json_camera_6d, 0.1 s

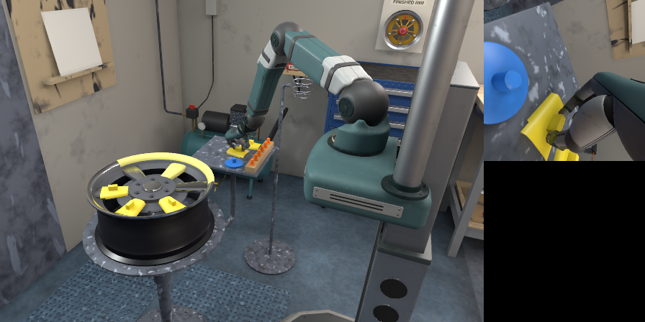R -16 -56 1547, 22 56 80, -89 -23 40, 15, tips 15 25 125, 15 66 126, 6 43 74. Base. Camera 698, 2 -89 -46
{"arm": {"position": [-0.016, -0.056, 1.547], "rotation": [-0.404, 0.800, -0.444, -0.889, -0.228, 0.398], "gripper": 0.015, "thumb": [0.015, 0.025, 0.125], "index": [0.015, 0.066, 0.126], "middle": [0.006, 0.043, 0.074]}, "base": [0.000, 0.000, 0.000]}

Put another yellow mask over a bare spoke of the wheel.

{"arm": {"position": [-0.016, -0.056, 1.547], "rotation": [-0.403, 0.799, -0.446, -0.890, -0.228, 0.395], "gripper": 0.000, "thumb": [0.016, 0.038, 0.122], "index": [0.017, 0.053, 0.122], "middle": [0.006, 0.043, 0.071]}, "base": [0.000, 0.000, 0.000]}
